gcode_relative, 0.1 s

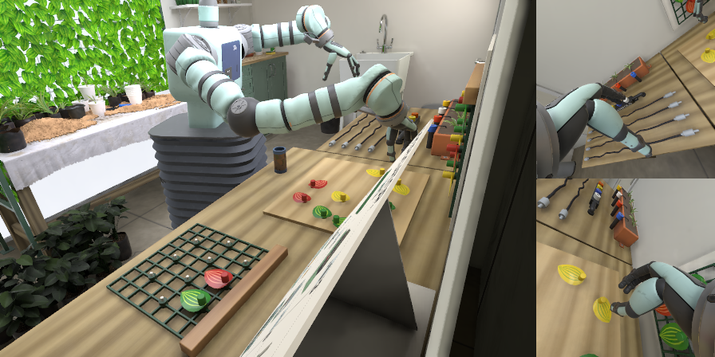R 621 -349 95, -1 0 -100, 78 63 0, 26, tips 13 20 105, 20 58 105, 6 59 106. L 468 -3 224, 0 0 -100, -100 0 0, 81, tips 13 10 103, 18 -89 104, 3 -90 105. Camera 500 -1109 412, -24 86 -45, 97 23 -7

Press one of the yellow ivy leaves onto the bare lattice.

T1 G91 G1 X1.6 Y1.8 Z-8.2 A0.0 B-0.1 C1.6 S25.7
T2 G91 G1 X0.0 Y-0.1 Z0.0
